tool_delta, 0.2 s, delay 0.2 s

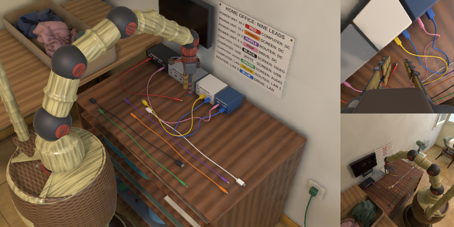R 59 1281 1428, 0 100 -1, 11 -1 -99, 44. Base. Camera 2063, -2 71 70, 100 2 0

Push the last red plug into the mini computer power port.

R456488518501500546500 B500500500
